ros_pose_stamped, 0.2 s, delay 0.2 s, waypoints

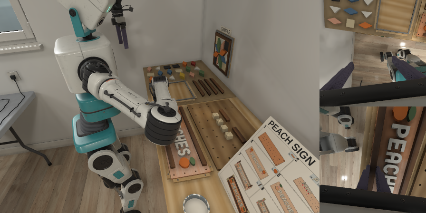R 280 -249 36, 0 0 -100, 96 -28 0, 19. L 289 340 321, 0 0 -100, 0 -100 0, 128. Base. Camera 30 -865 635, 30 77 -56, 91 -41 -8
right_pose: {position: {x: 0.2804, y: -0.2494, z: 0.0360}, orientation: {x: 0.799, y: 0.602, z: 0.000, w: 0.001}}
right_gripper: {position: 0.0190}
left_pose: {position: {x: 0.2894, y: 0.3404, z: 0.3209}, orientation: {x: -1.000, y: 0.000, z: 0.000, w: 0.000}}
left_gripper: {position: 0.1280}
base: {forward: 0.0000, left: 0.0000, turn_left: 0.000}

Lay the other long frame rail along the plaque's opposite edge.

right_pose: {position: {x: 0.2799, y: -0.2492, z: 0.0302}, orientation: {x: 0.799, y: 0.602, z: 0.001, w: 0.000}}
right_gripper: {position: 0.0080}
left_pose: {position: {x: 0.2901, y: 0.3401, z: 0.3209}, orientation: {x: -1.000, y: 0.000, z: 0.000, w: 0.000}}
